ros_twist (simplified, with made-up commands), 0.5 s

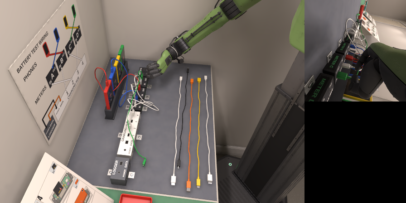R 326 -524 73, 82 -43 -38, 50 86 9, 5, tips 18 33 106, 18 61 108, 7 44 74, -10 41 66. Base. Camera 720 280 824, -33 -61 -73, -88 47 0

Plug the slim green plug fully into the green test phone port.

twist: {linear: {x: 0.001, y: 0.095, z: 0.042}, angular: {x: 0.40, y: -0.17, z: 0.20}}
gripper: {position: 0.006}
thumb: {thumb_x: 0.000, thumb_y: -0.002, thumb_z: 0.000}
index: {index_x: 0.000, index_y: 0.002, index_z: 0.000}
middle: {middle_x: 0.000, middle_y: 0.000, middle_z: 0.000}
ring: {ring_x: 0.000, ring_y: 0.000, ring_z: 0.000}
cmd_vel: {linear: {x: 0.000, y: 0.000}, angular: {z: 0.000}}
